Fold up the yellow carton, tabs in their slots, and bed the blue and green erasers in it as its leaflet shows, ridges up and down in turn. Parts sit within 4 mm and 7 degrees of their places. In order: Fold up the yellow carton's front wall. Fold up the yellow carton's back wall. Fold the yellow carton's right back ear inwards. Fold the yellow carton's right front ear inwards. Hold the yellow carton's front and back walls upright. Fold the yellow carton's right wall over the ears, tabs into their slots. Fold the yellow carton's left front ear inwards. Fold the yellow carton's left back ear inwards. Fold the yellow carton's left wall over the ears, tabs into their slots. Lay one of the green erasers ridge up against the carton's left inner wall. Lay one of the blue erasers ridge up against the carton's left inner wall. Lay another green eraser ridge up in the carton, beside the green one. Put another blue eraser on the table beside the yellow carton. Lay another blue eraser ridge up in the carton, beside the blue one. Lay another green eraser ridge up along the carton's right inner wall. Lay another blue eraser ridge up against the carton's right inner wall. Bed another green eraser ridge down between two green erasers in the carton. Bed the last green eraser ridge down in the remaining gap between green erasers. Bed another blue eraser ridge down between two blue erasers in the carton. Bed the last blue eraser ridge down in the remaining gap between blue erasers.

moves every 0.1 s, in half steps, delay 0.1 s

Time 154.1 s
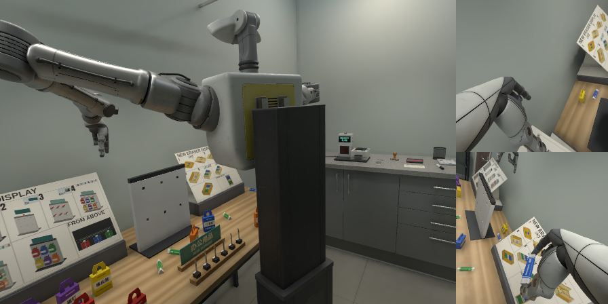C510 R499541589500600500400500504042t512511634i517589635m507548567r489547560e612486579 L375532497501600500531500405064t510504634i516394636m507453580r489457571e387460389

Rt500511500 L592490594499552494500t500498500i500502500m500501500r500499500e476454612
Rt500511500 L596494598499556494500t500503499i500497499m500500501r500500501
Rt500511499 L596496596499556494500t500499500i501500500
Rt500511499 L596498596499554494500t500494501i500506501m500500498r500500498
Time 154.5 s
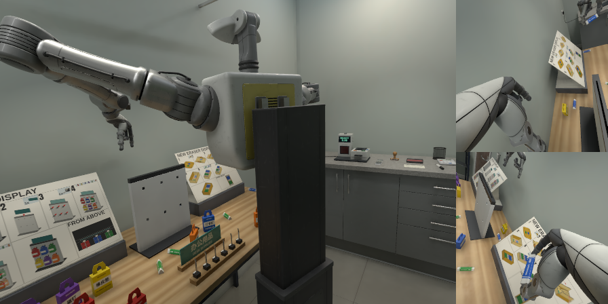C510 R499541589500600500400500504042t512511634i517589635m507548567r489547560e612486579 L393531517505600497494497400061t510502634i516395636m507453580r489456571e383451412

Rt500511499 L594500596501554492500t500501500i500500499m500499500r500500499
Rt500510499 L594508594501554492500i500498499m500500501e499508642
Rt500510499 L580530580501546494500m500500501r500500501e499526630
Rt500511500 L559564560501534496500e497544607
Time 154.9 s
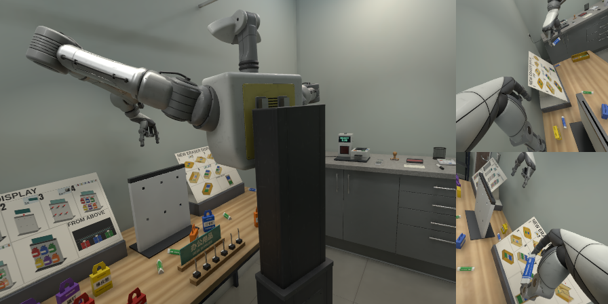C510 R499541589500600500400500504042t512511634i517589635m507548567r489547560e612486579 L412532537507600494457498410061t510502634i516396635m507453580r489457571e382452440

Rt500511500 L537592534501522496500e493556582
Rt500511500 L518608515501512496500e492560562
Rt500511499 L507610505
Rt500511499 L506614503502502498500
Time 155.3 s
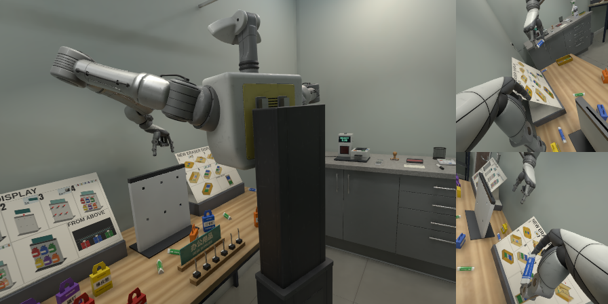C510 R499541590500600500400500504042t512511634i517589635m507548567r489547560e612486579 L419551545509599492444498417062t510502634i517396635m507453580r489456571e380462453

L508614503502504500500e497562544
Rt500510499 L506614503502504500500e501566547
Rt500510499 L505612505502504500500e503574547
Rt500511500 L505612505502504500500e504578541
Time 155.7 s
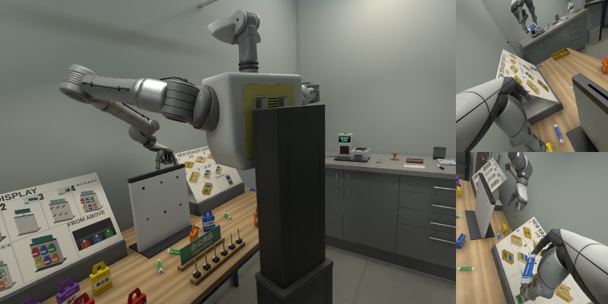C510 R499541589500600500400500504042t512511634i517589635m507548567r489547560e612486579 L421574546509599492441499419062t510503634i517396635m507453580r489456571e380476463

Rt500511500 L506614503502504500500e506586539
L506614501e508592538
L506612503500504500500e511596530
L506612503
